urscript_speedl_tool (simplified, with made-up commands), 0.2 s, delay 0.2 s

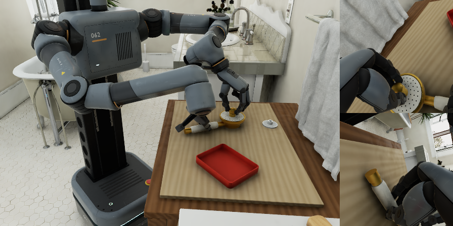R 113 456 775, 46 84 29, -38 -12 92, 14, tips 17 25 123, 24 56 125, 6 54 125, -14 43 56. L 208 416 804, 0 100 -1, -88 1 48, 17, tips 17 -31 123, 25 -64 124, 6 -64 124, -14 -42 57. Camera 490, 0 47 88, 100 1 0

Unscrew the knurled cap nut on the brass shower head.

right: speedl(in_tool([0.000, 0.000, 0.000, 0.00, 0.00, 0.00]), a=5)
right: rq_move(255)
right: set_thumb([0.000, 0.000, 0.000])
right: set_index([0.000, 0.000, 0.000])
right: set_middle([0.000, 0.000, 0.000])
right: set_ring([0.000, 0.000, 0.000])
left: speedl(in_tool([0.002, -0.003, 0.003, 0.00, -0.02, 0.10]), a=5)
left: rq_move(198)
left: set_thumb([-0.002, 0.010, 0.003])
left: set_index([0.000, -0.006, 0.001])
left: set_middle([0.000, -0.006, 0.001])
left: set_ring([0.000, 0.000, 0.000])
